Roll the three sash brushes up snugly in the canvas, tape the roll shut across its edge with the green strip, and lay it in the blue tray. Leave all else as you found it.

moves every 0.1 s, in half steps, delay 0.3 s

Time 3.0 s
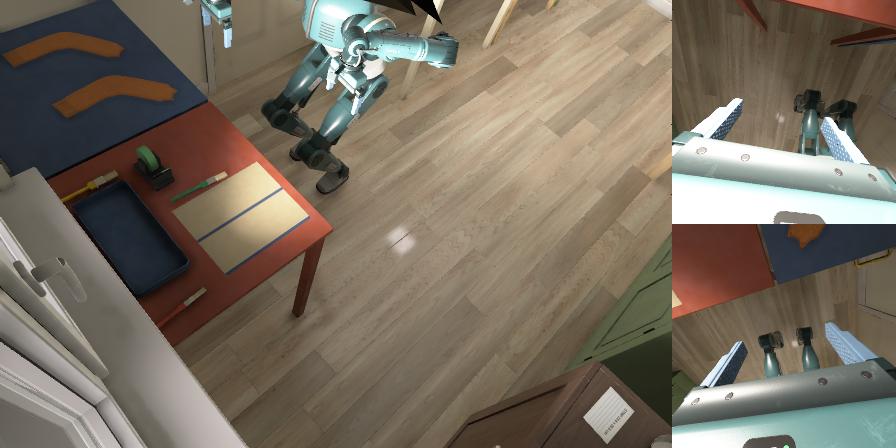C558 R448772582500600501437499578110e451728656 L549769522500600500436500577110e619729544

hold
B501501500
B505504500
B510508501
B516513501
B521517501
B525521502
B529524502
B533527502
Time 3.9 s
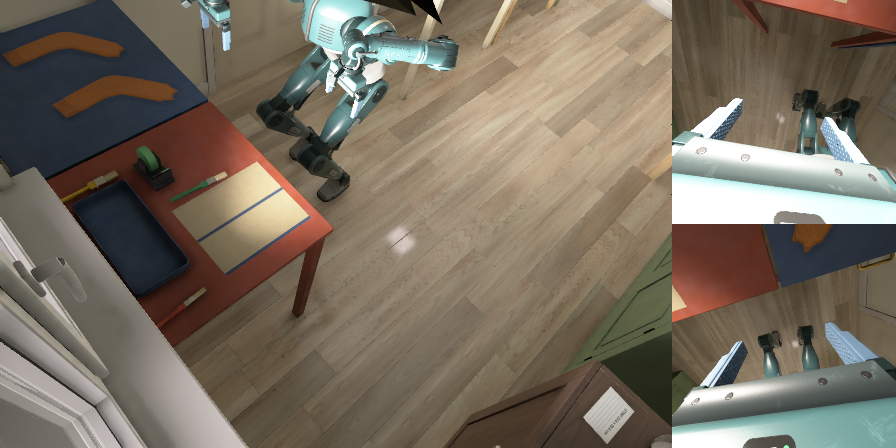C558 R447772577500600501437500578110e450728651 L549769517500600500436500577110e618729540

B536530503
B539532503
B541534503
B543536503
B545537503
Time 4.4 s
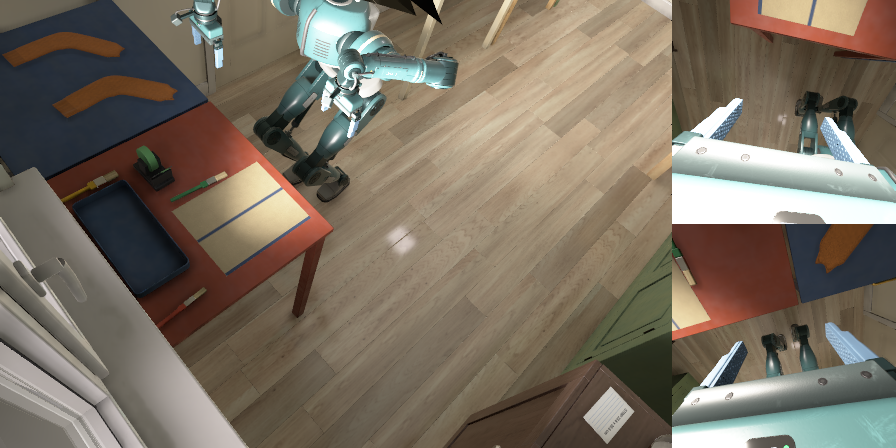C558 R443772555500600501436500577110e446728629 L546769496500600500435500576110e615729519

B546538503
B546538503
B546538503
B545537503
B543536503
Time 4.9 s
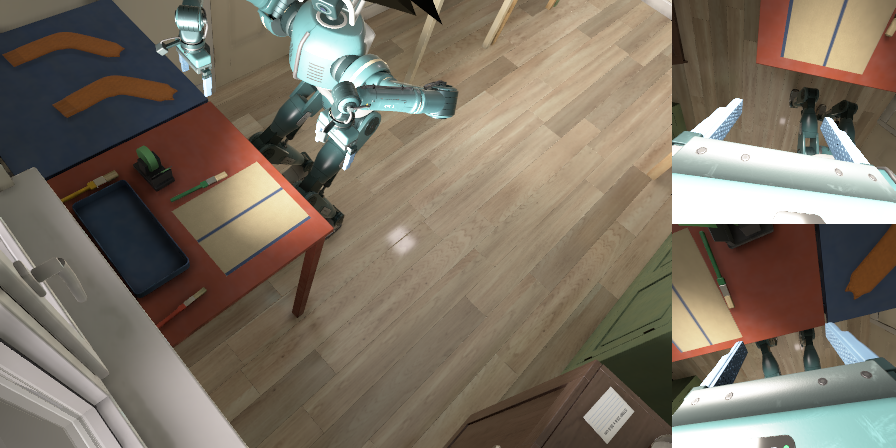C558 R439772523500600501435499576110e440728597 L542769465500600500434500575110e611729489

B541534503
B539532503
B536529503
B532526502
B528523502
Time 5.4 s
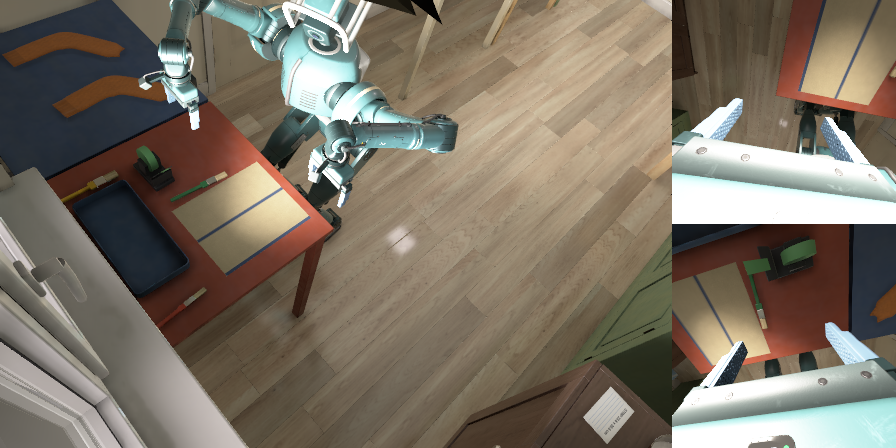C558 R434772491500600501434499576110e435728565 L538769434500600500434500575110e607729459

B524520502
B519516501
B515512501
B510508501
B505504500
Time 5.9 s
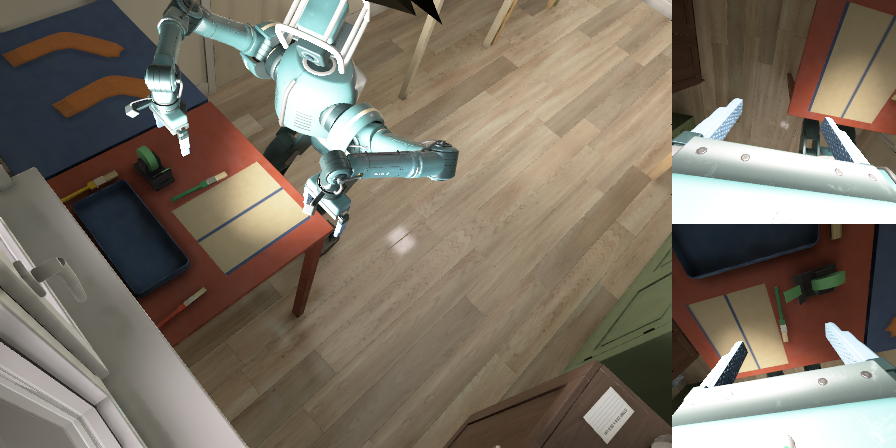C558 R431772469500600501434499575110e431728543 L535769413500600500433500574110e604729438

hold
hold
hold
hold
hold
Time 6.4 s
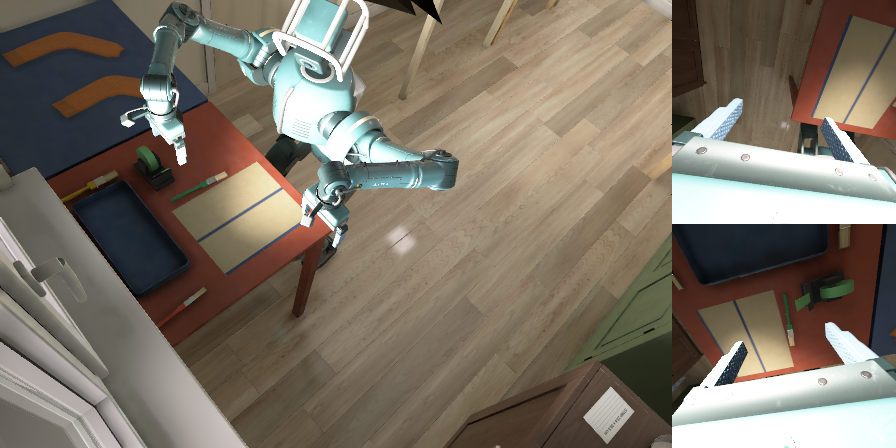C558 R430772463500600501434499575110e430728537 L535769407500600500433500574110e603729432

L497502492497500502500
L491504475490498507500
L485508452483496511500
L481510431475494516500e506508498
L477508410465494520500e509510499
L476500394456496524500e511514498
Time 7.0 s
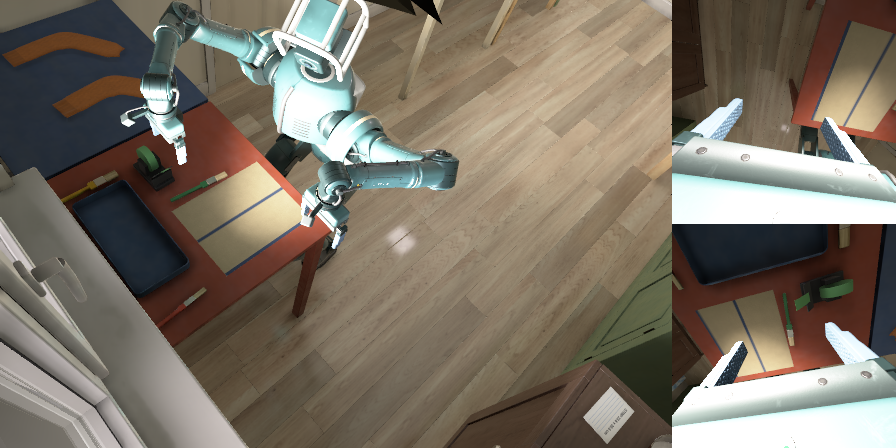C558 R430772463500600501434499575110e430728537 L534769404498600497432501574110e604730432

L475492380448498527500e512518497
L476482372443502526500e511520495
L478470371439508523500e513524494
L479458380435512521500e513524494
L480450393433518518500e513526494
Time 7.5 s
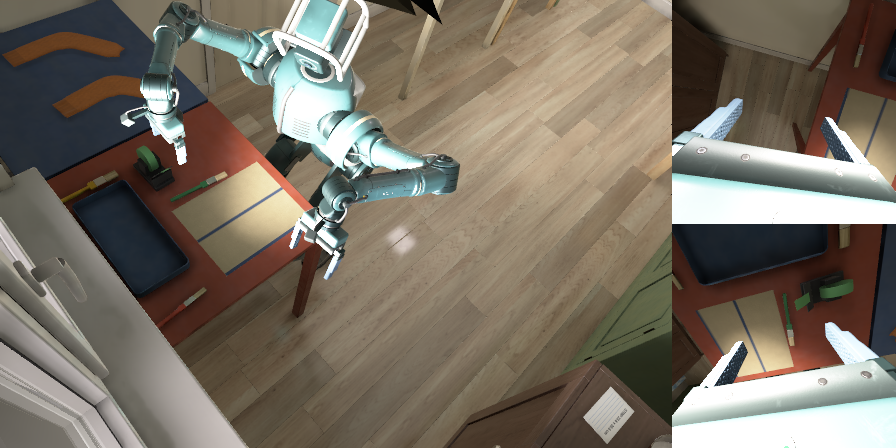C558 R430772463500600501434499575110e430728537 L528770379480591463428512569110e606733431

L479448413434524512500e513526494
L476450434435526507500e511526495
L473454455440528503500e508524495
L470464476448530498500e508522495
L472474490455530496500e508522495
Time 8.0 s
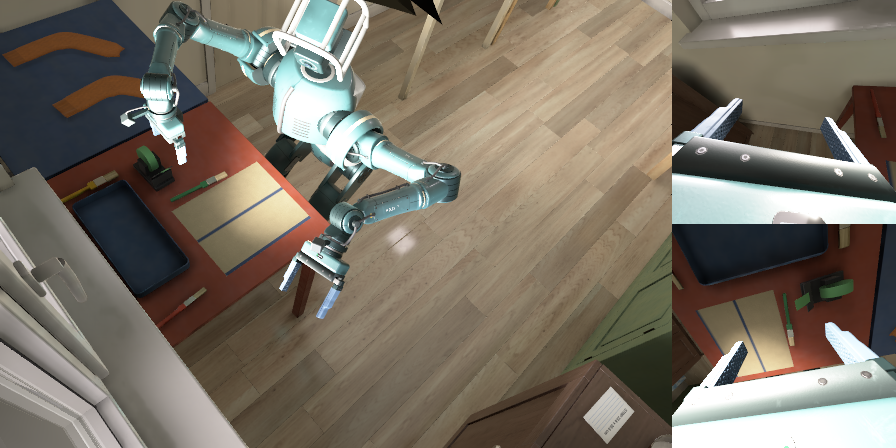C558 R430772463500600501434499575110e430728537 L522760349459552425433539564110e608739430

L476484499463528495500e507520496
L479492504471524495500e505516497
L484494508478518495500
L490500507488510496500
L495500503494504499500
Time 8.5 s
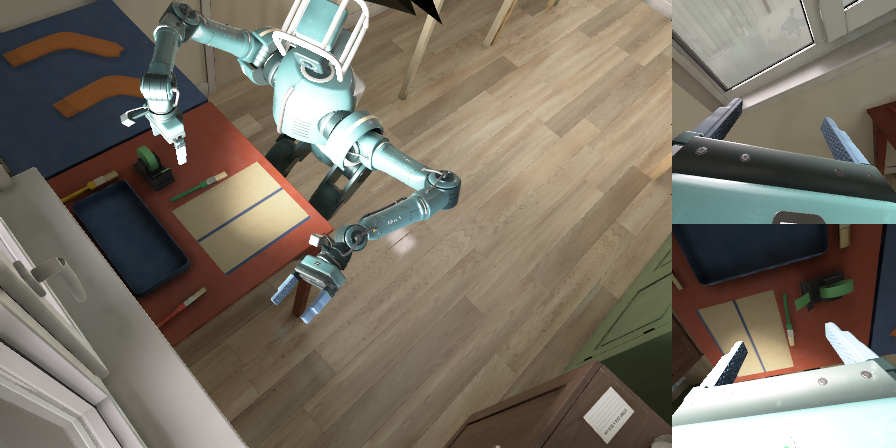C558 R430772463500600501434499575110e430728537 L515751343438517424451567555110e610745428

hold
L500500500
hold
hold
hold
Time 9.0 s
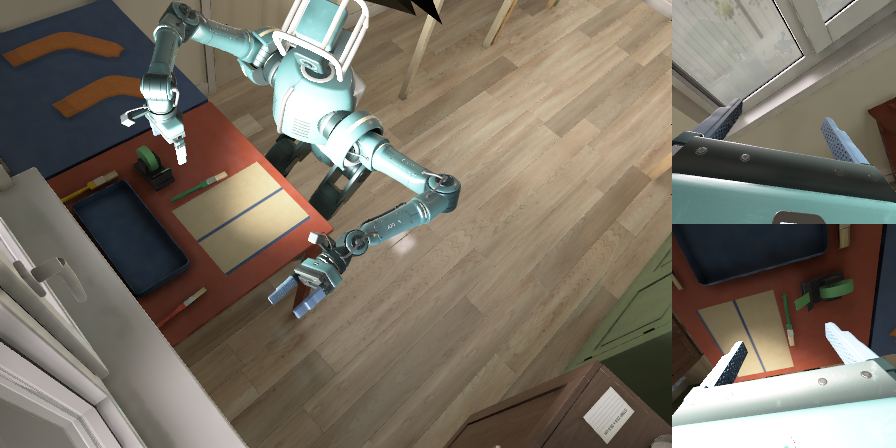C558 R430772463500600501434499575110e430728537 L512751344431510428458575551110e611747428

L502502499499502498500
L506504498496504498500
L511506498491504497500
L512510497488506496500
L511514498486508493500
L511516498483510492500
L507520503478512493500
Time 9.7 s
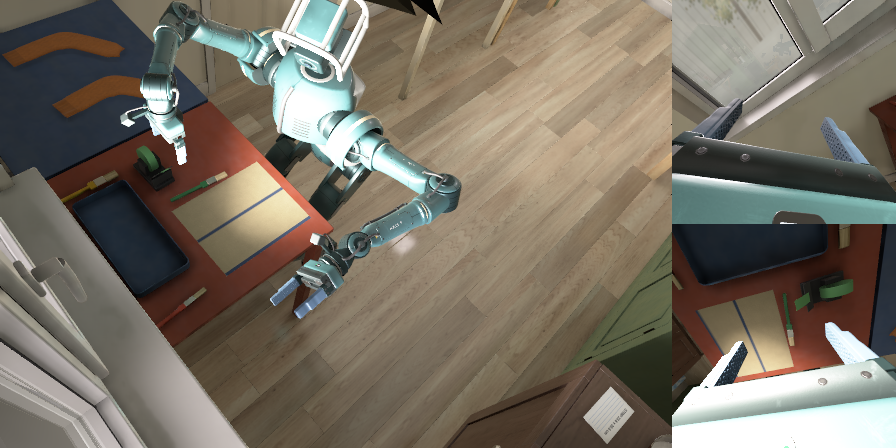C558 R430772463500600501434499575110e430728537 L514751344430509429460577549110e612748428

L500526507476516492500
L492528513472518490500
L482528516470520491500
L472528523467522490500e494540487
L461530532463524491500e494538487
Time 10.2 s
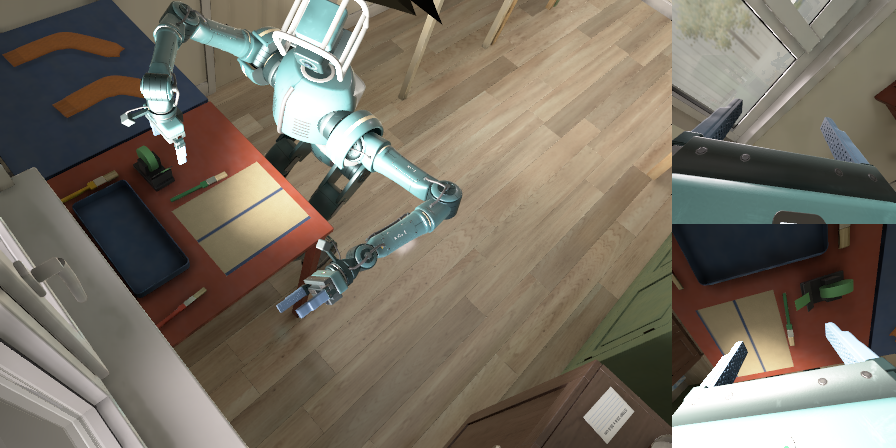C558 R430772463500600501434499575110e430728537 L515757344423502436471588538110e615756428

L454526542460526493500e488538482
L445522551457528492500e480536480
L439520557455528493500e474532479
L436518563455530496500e472530475
L437512568453530497500e469526475
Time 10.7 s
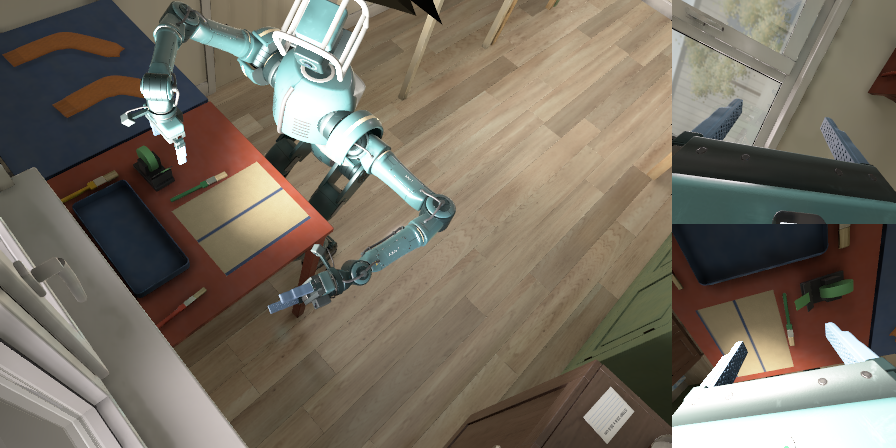C558 R430772463500600501434499575110e430728537 L507764352411491456484598512110e613768425

Re500498500 L437508572454528499500e466510477
L443506573455528501500e468502476
L448502577451528501500e466498477
Re502498499 L453504571456526502500e468496480
L466504561463522502500e475494483
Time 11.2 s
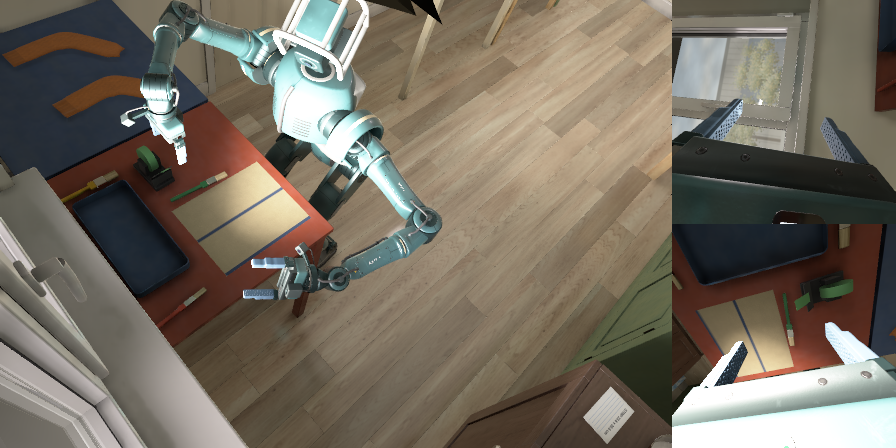C558 R430772463500600501434499575110e430727537 L490769369402482487486596475110e606775419

L473502554468520502500e476492485
L479502545473516503500e481494489
L484502534478512503500e485494491
L489502524484508501500e490492492
L494500513491506501500
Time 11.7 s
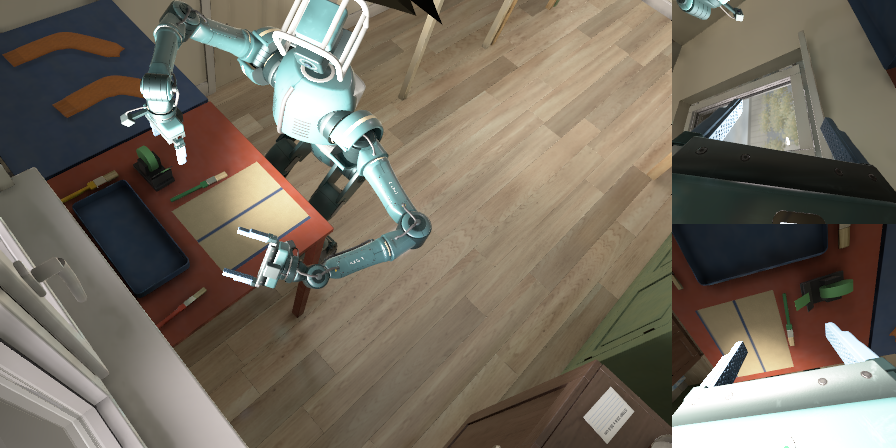C558 R430772463500600501434499575110e431727537 L479769387403481517474579444110e598773414

L499500506
hold
L500500500
hold
R498500501500500500495
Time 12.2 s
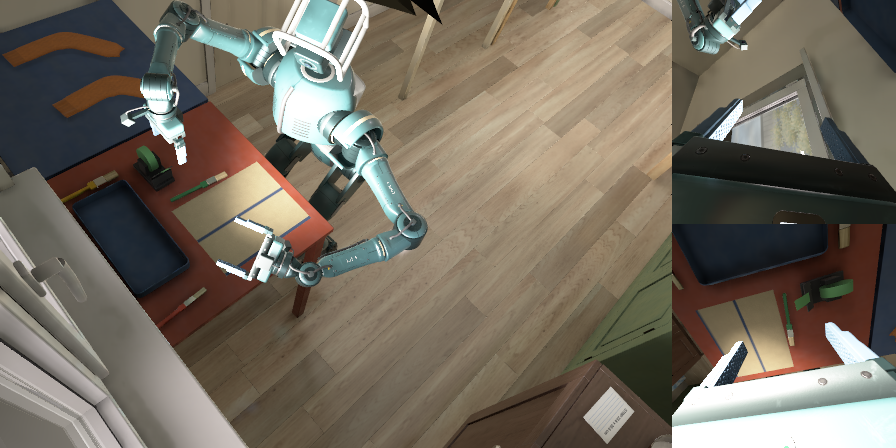C558 R430772463500600501434499575110e431727537 L476769393405482527469571437110e595772413

R485510503
R464526504498500501487
R442540507496500505500
R426550510496500505491
R418556513496500505500
R417558511494500506491
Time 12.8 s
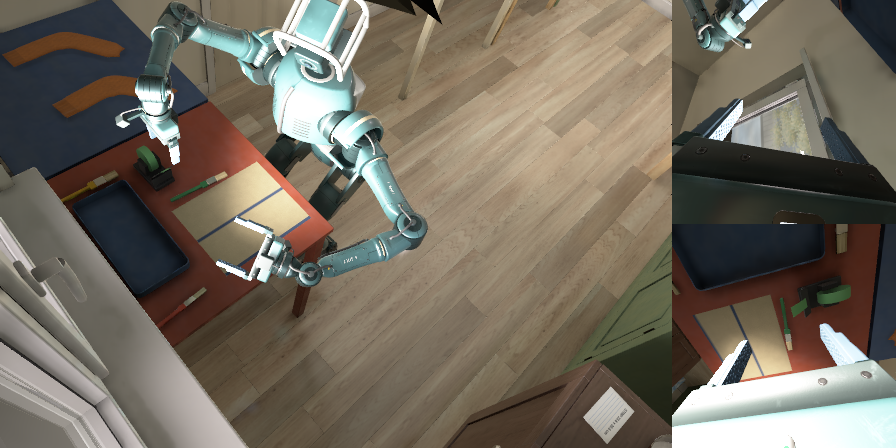C558 R425776463499600500434500575096e429729538 L476769393405482527469571437110e595772413

R418556510494500506500
R418556510494500506490
R417556511494500506500
R415556512496500505491
R417556511496500505500
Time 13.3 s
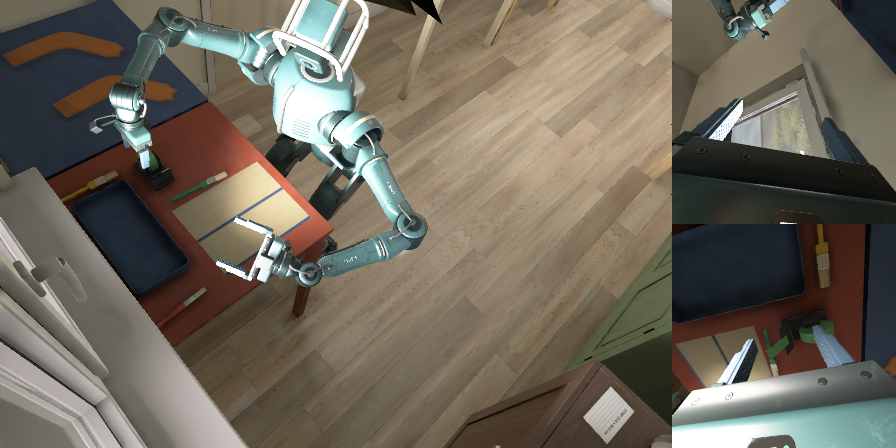C558 R403791467494600496434500575074e421738543 L476769393405482527469571437110e595772413

R418556510494500506491
R418554510494500506500
R421554511494500506496
R436544508
R456530505497500502500
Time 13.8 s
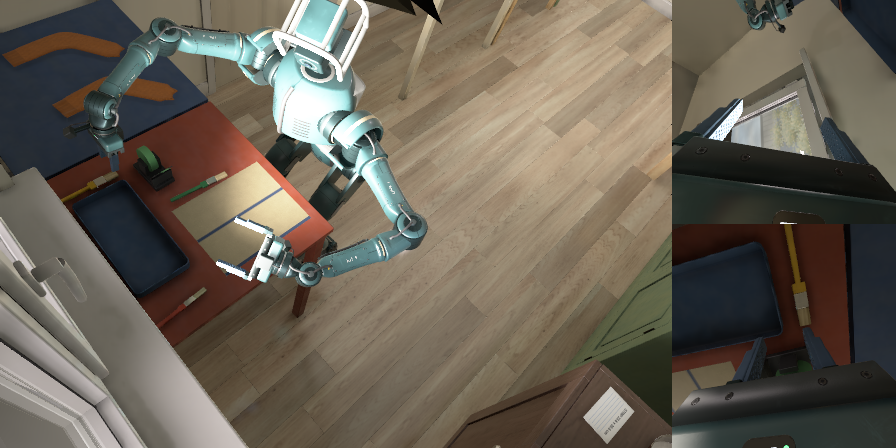C558 R381806470490599491433500575052e416748544 L476769393405482527469571437110e595772413

R477516501
R491506501
hold
hold
hold
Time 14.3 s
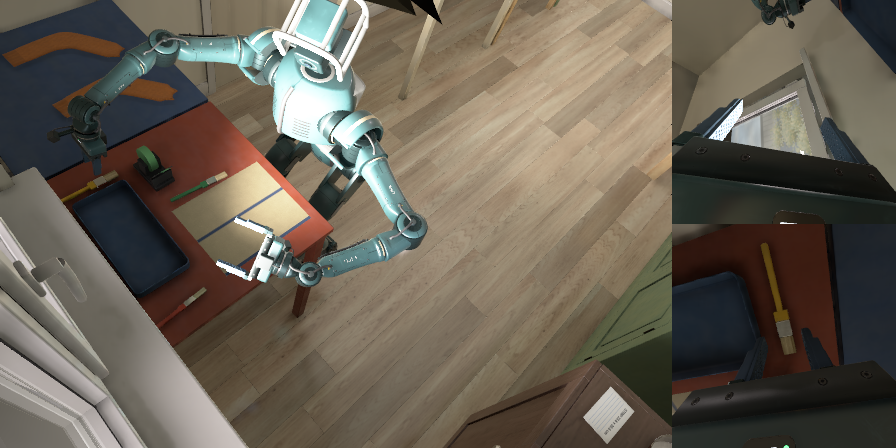C558 R368815472488599489433500575048e415757542 L476769393405482527469571437110e595772413

R502526499
R503554498e497518499
R503572501e496524498
R502570499
R502556499
R500538500
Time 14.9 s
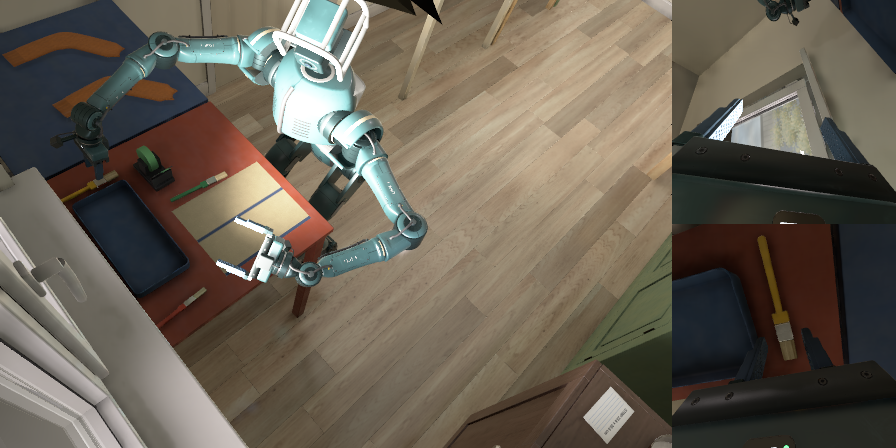C558 R368823472487599489433500575048e414759542 L476769393405482527469571437110e595772413

R500520500
hold
hold
R500498500500498500460
R500500500500498500460
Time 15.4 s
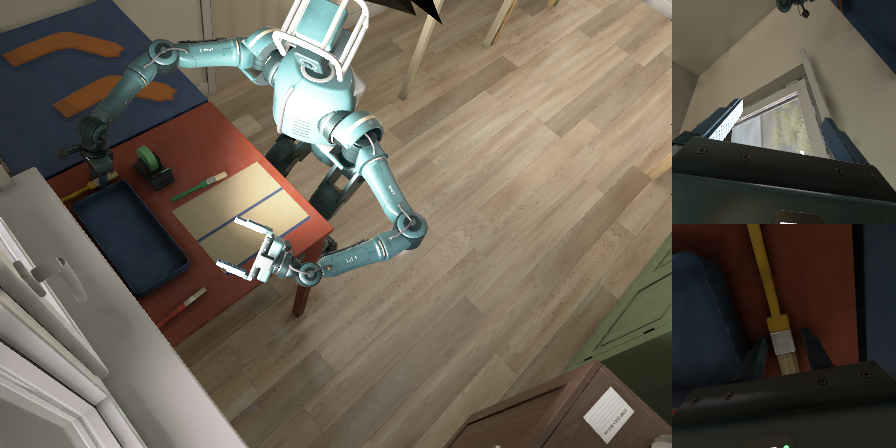C558 R369834472487599488433500575048e414764541 L476769393405482527469571437110e595772413

R500500500500500500460
R500500500500500500462
hold
hold
hold
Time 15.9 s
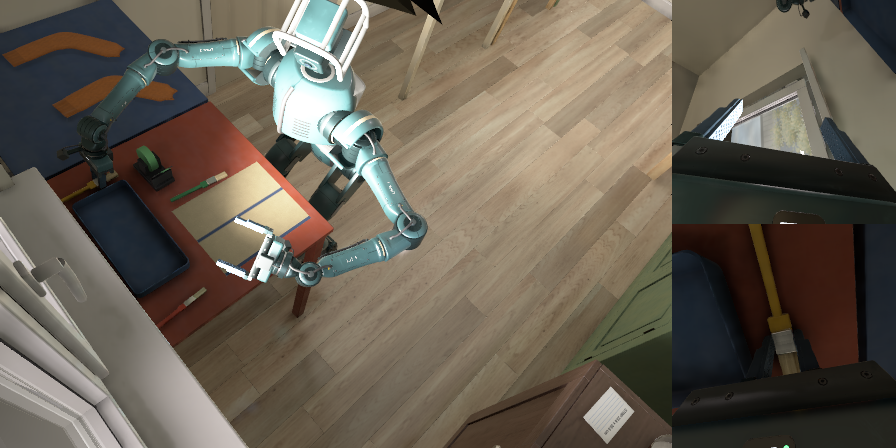C558 R369834472487599488433500574028e414764541 L476769393405482527469571437110e595772413

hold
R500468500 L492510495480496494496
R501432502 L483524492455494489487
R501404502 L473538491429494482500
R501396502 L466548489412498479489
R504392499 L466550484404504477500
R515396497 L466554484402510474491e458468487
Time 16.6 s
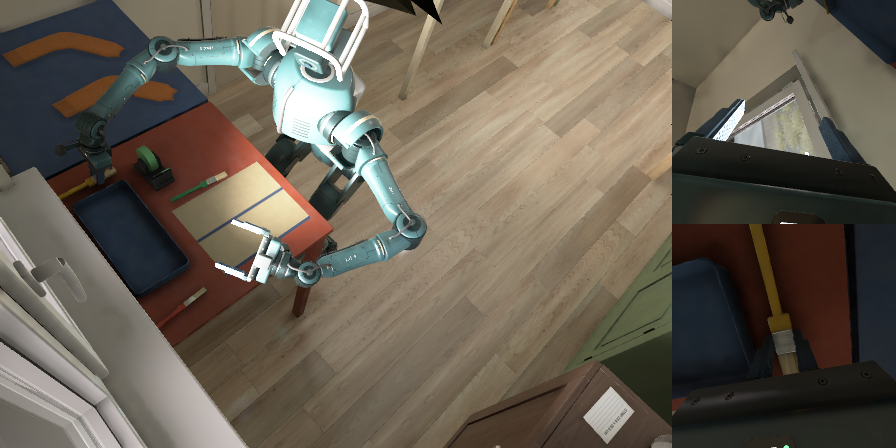C558 R369827472487598488433500574027e414761542 L474772392404490527473561426100e594772412

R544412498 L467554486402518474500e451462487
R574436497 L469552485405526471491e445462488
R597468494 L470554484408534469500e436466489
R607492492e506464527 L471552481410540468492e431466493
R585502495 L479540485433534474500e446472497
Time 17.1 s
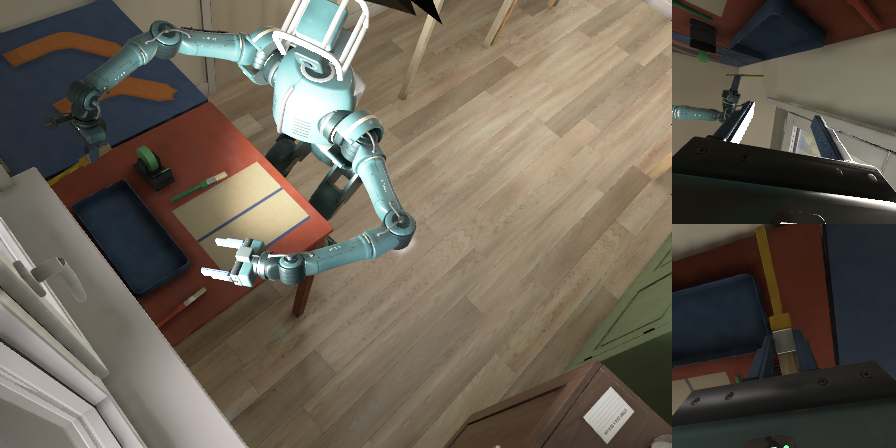C558 R373800471487598488433500574027e416748544 L465785389409534523471486405080e583765409

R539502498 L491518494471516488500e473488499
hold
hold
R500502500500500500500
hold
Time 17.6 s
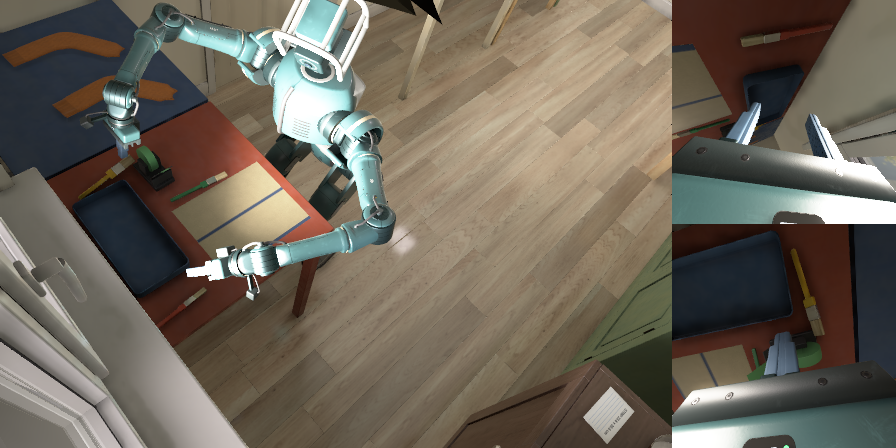C558 R394795470487598488433500574000e418740550 L459796385426565514440444443064e569758407

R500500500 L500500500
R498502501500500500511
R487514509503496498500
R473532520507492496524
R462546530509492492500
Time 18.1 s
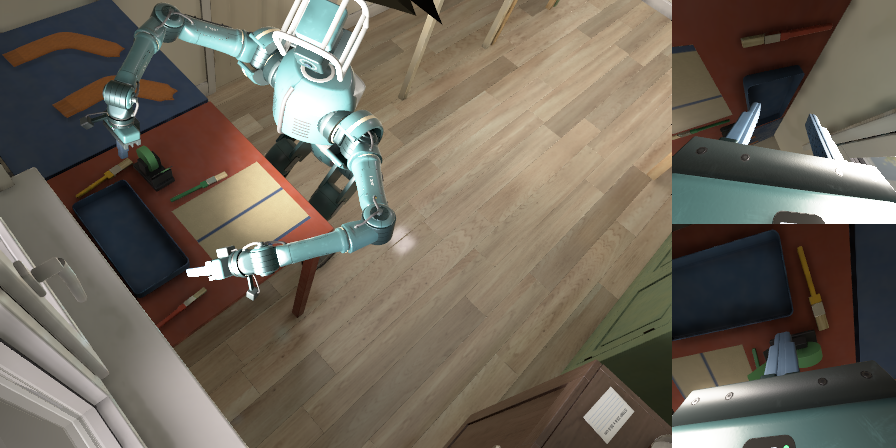C558 R394796470487598488433500574000e418740550 L459796385426565514440444443064e569758407

R457550533509490492519
R454552532509488492500
R454552532509488492514
R459546532509490492500
R465540527507492493500
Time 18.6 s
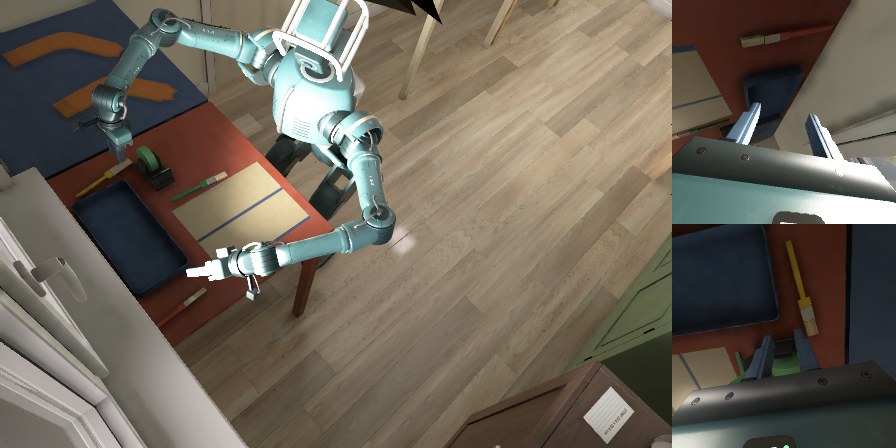C558 R387804476493600493428499570034e415746551 L459796385426565514440444442064e569758407

R479524516
R492510505502498499500
hold
hold
R501526502
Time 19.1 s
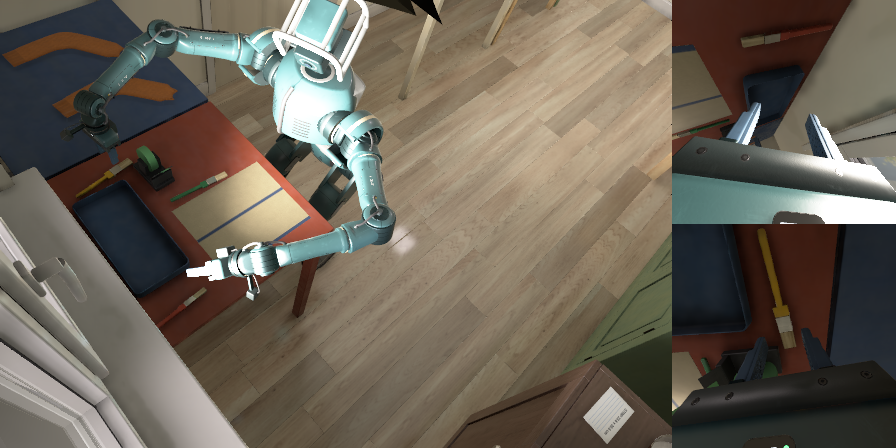C558 R377816483500600500423500563048e413754549 L459796385426565514440444442064e569758407

R503552505
R503570505
R502570503e495524496
R500556500
R502538499
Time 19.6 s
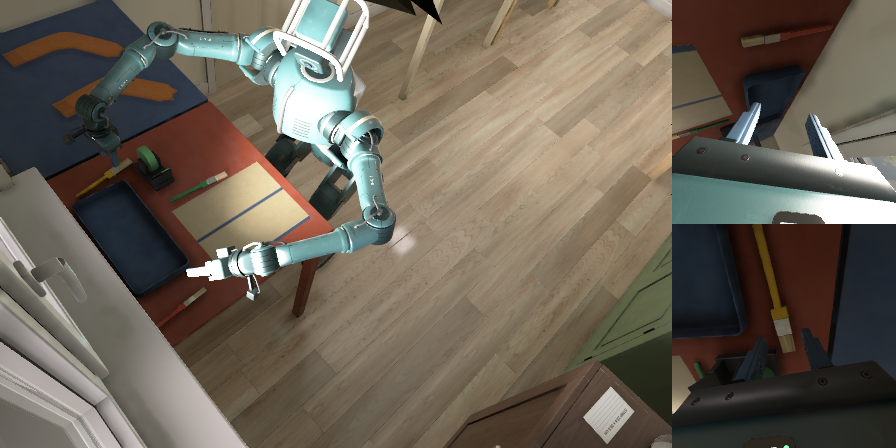C558 R377821484500600500422500563048e412757550 L459796385426565514440444442064e569758407

R500520500
hold
hold
R500500500500498500460
R500500500500498500460
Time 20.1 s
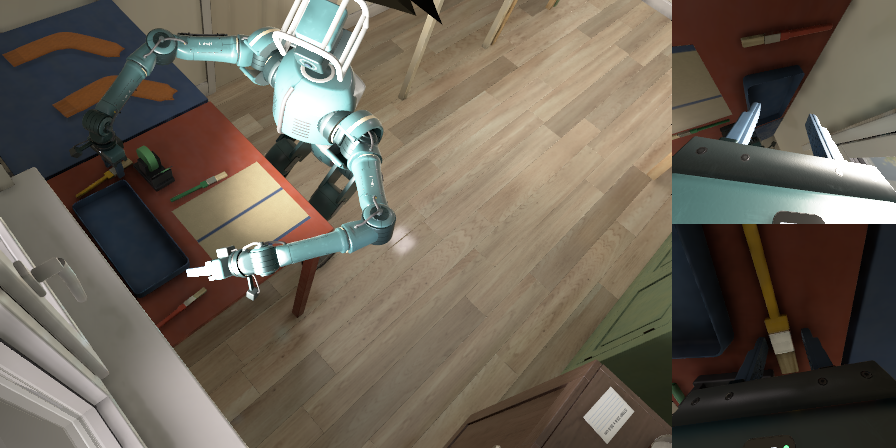C558 R378834484500600500422500563048e412762549 L459796385426565514440444442064e569758407

R500500500500500500460
R500500500500500500467
hold
hold
hold
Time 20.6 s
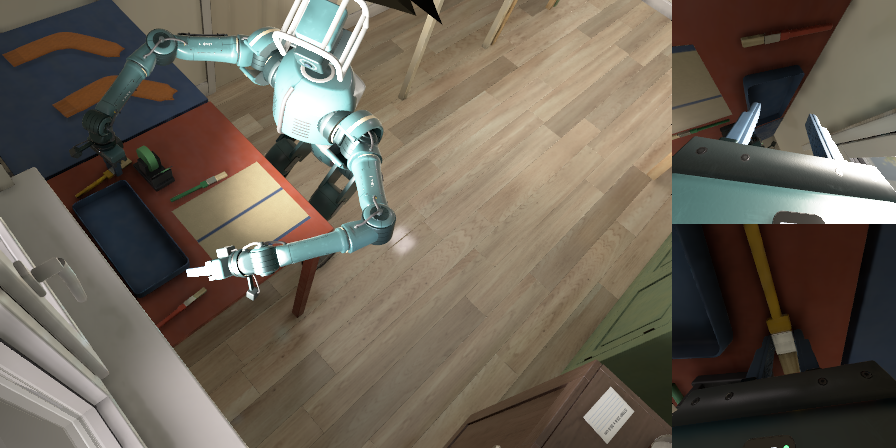C558 R378834484500600500422500563028e412762549 L459796385426565514440444442064e569758407

hold
R500468500 L492514495479516490472
R500436500 L485528491456532481500
R500410500 L478538488443546471500
R503400501 L476546482435556463500
R503394501 L475546480438566459500
R509398499 L476546482443570456500e395488523
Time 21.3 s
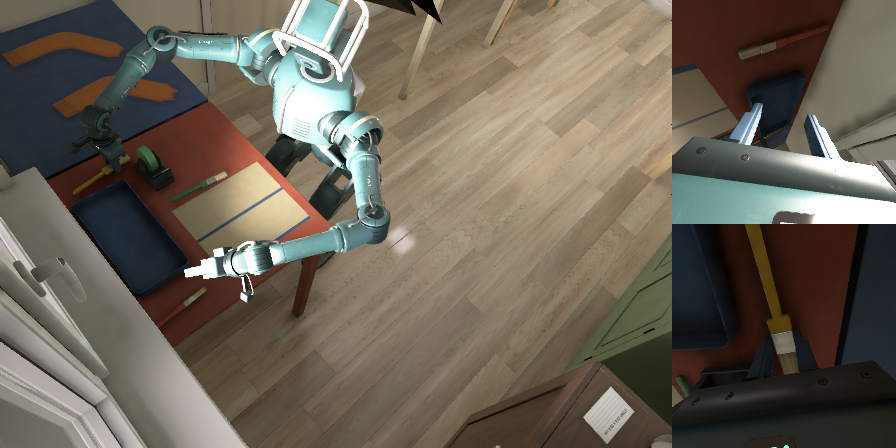C558 R377828484500600500422500562027e412759550 L458799384432572512430441459055e564757407

R534410494500502500500 L476544482449572455500e389494532
R564430489500504500500 L476540482456572455500
R587460484e510460512 L481534486468562459500
R599486480502504499500 L488526489479546468500
R605498482502506499500 L494514494489526483500
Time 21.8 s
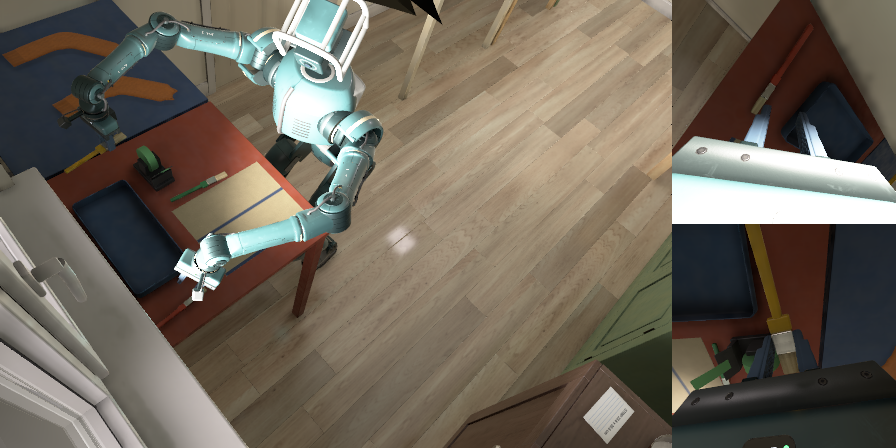C558 R381801484500600500422500563027e415747551 L451811379468595497412471538036e538754412

R605500482
R607500480499504498500
R607502480499504498500e515478486
R604502480499504498500e519476478
R604500480500504500500
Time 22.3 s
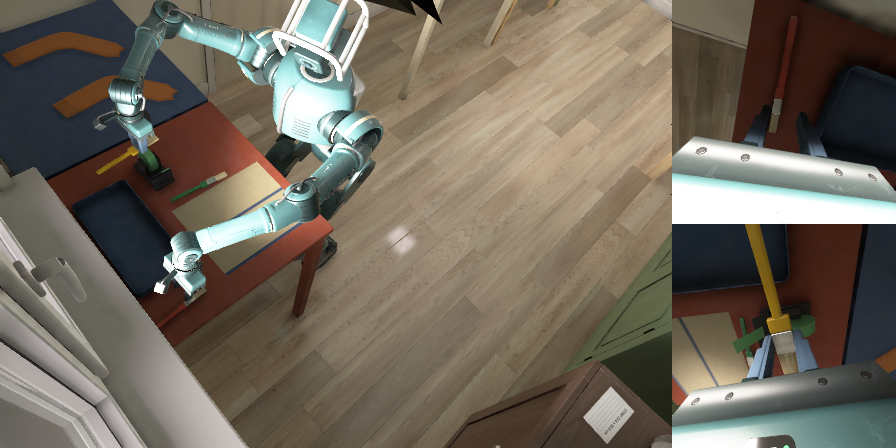C558 R407795479499600500425499566027e417739553 L448817377488599488429500570036e521758419

R604500480500504500500
R605500482501504497500
R605500482501504497500
R604500480500504500500e535476455
R604500480500504500500e541474454
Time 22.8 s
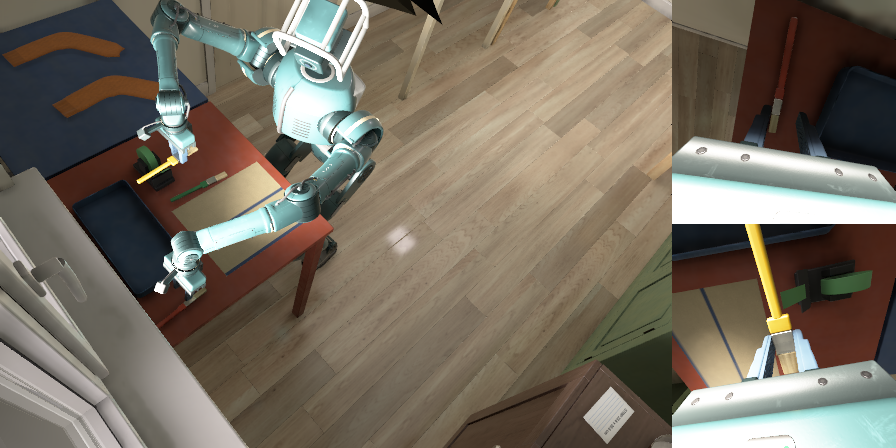C558 R436796473499600500427499569027e422734547 L448817377488599488428500570036e521758419

R605500482499506498500e542480451
R605504482e544484450
R601512482500504500500
R586538485500504500500
R563568487
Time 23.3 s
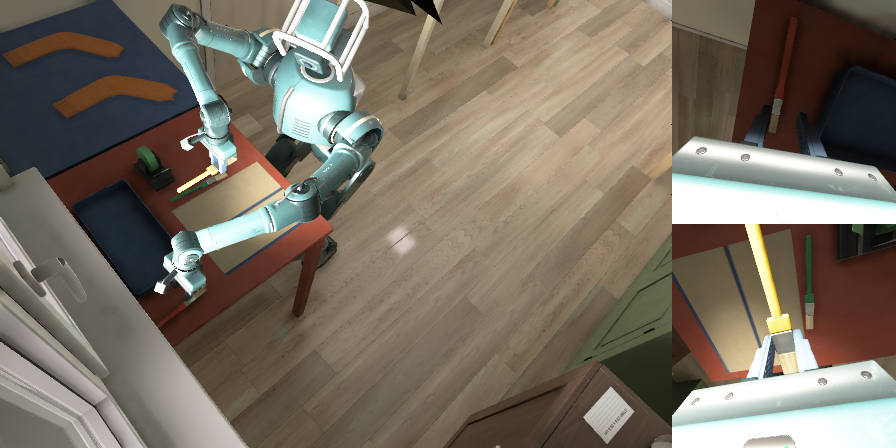C558 R464796468500600500431500572027e432728534 L448817377488599488428500570036e521758419

R533590493
R512598497e505534468
R502588499
R499568498
R498538501
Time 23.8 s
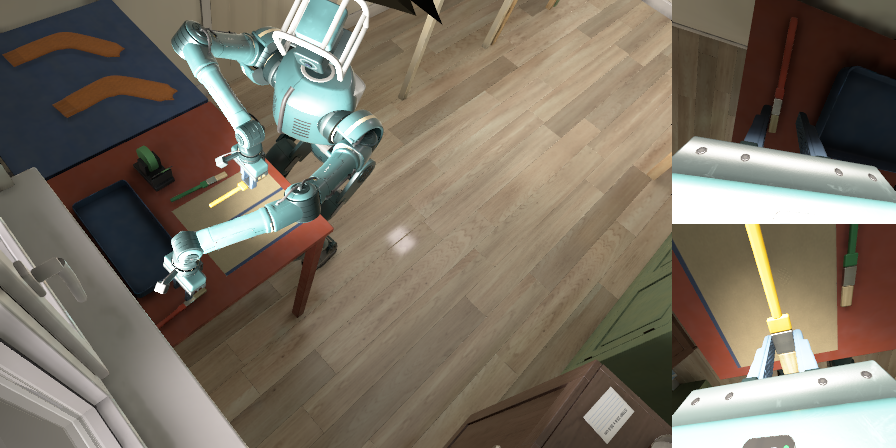C558 R484809464499600500433499574027e441731520 L448817377488599488428500570036e521758419

hold
hold
hold
hold
hold
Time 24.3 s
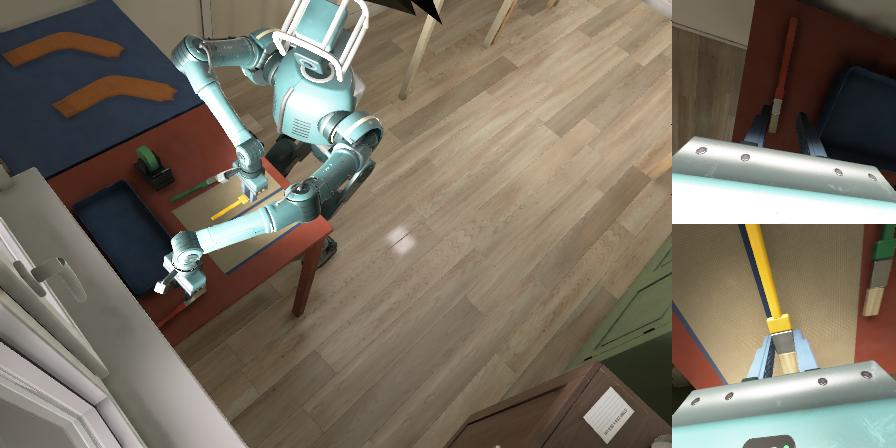C558 R484824464500600500432500574027e441737516 L448817377488599488428500570036e521758419

R501524497500502500500 L507526496500498500500
R502548496 L511554491500496500500
R502550499 L511572491500496500500
R500536500 L505570497
R500518500 L503556501
R500506500 L500540500
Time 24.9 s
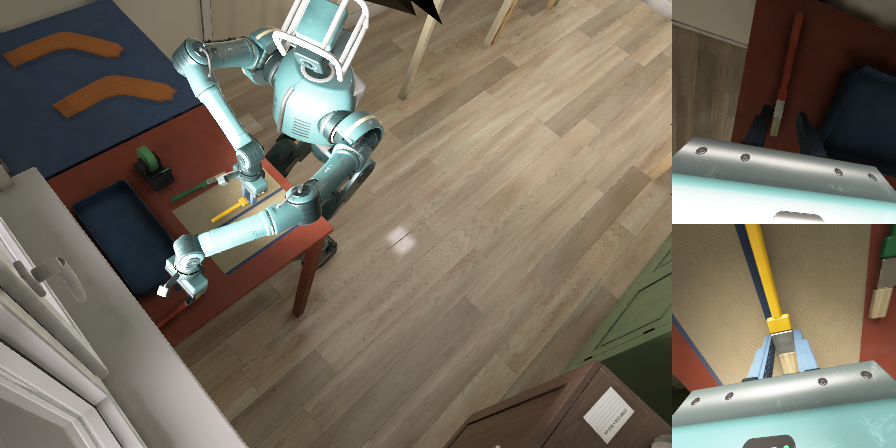C558 R485829464500600500433500574027e441739514 L449822376488599488427500569036e522760418

L500520500
L499514498500500500464
hold
hold
hold
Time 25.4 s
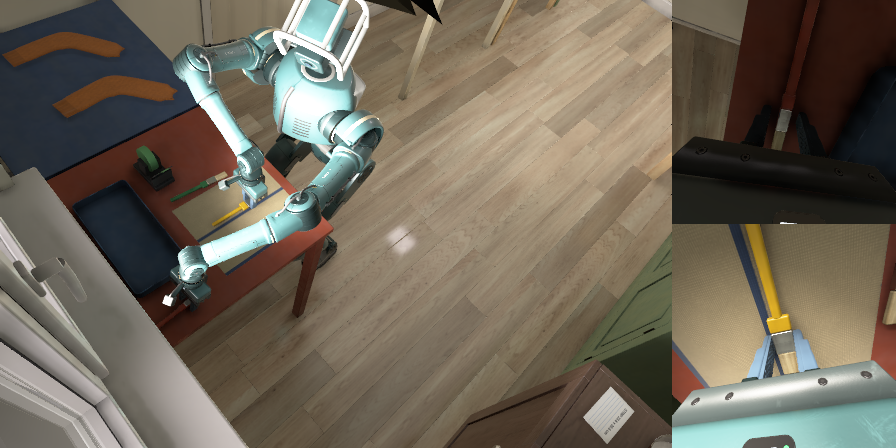C558 R485834464500600500433500574027e441742513 L450833376488598487427500568036e522766417

hold
L496514505
hold
hold
R499502498500500500513
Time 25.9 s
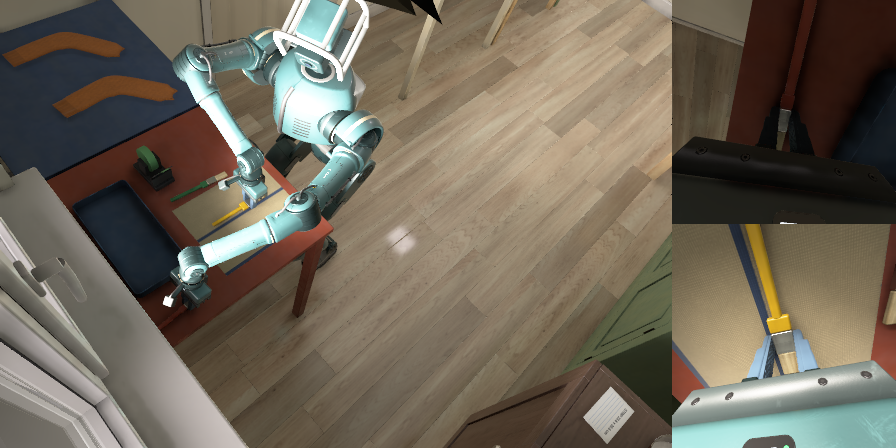C558 R485834464500600500433500574027e441742513 L451833375489598486426501568015e522766417

hold
hold
hold
R497486499
R496456501e499472517
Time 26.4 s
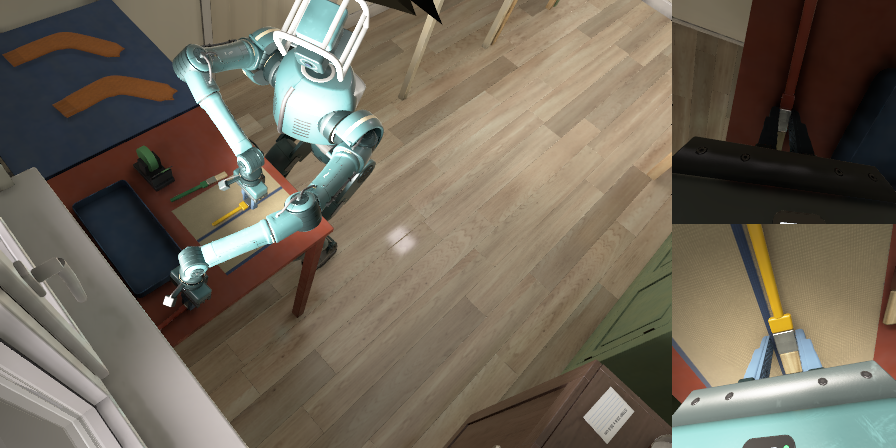C558 R485834464500600500433500574037e441742513 L451833375488598486426501568015e522766417

R478438510500502500500
R450442526500504500500
R426456536501506497497
R415470541502506499500
R411478544501506502496e454486576
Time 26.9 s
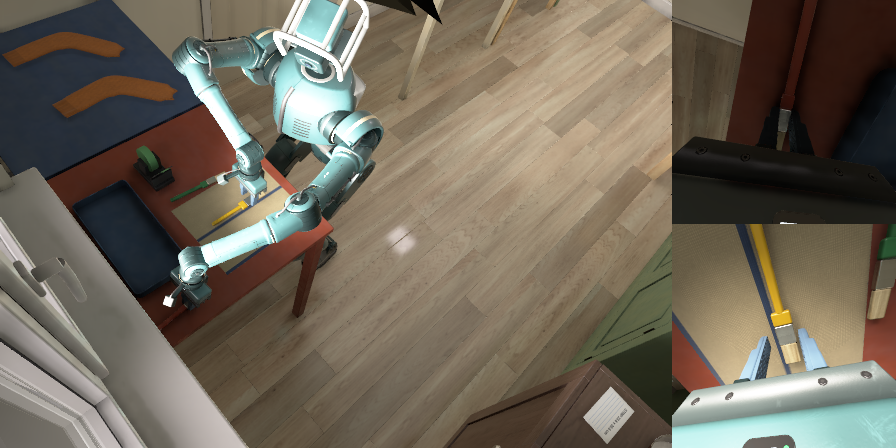C558 R483826465499600500433500575040e440737517 L451833375488598486426500568015e522766417

R411480544501506502500e459488577
R420482538500506500500e465494571
R436486530502506499500e475498557
R458492520
R481496508
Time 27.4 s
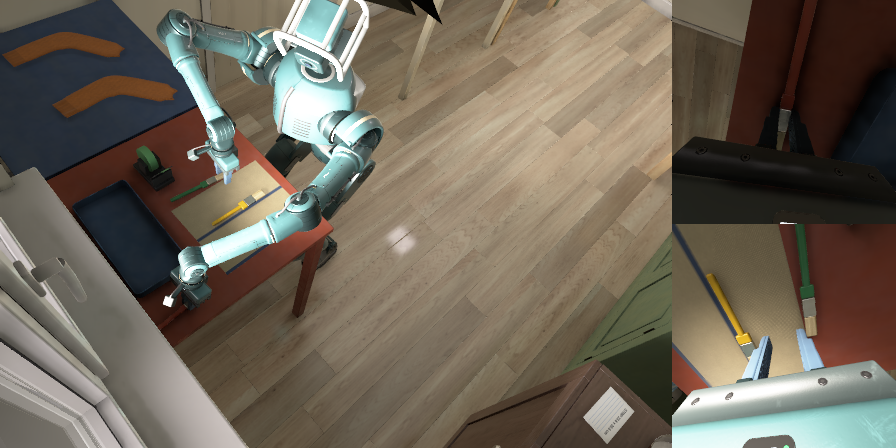C558 R461817476500600500438500578036e427733537 L451833375488598486426501568015e522766417

R496500501
hold
hold
hold
hold
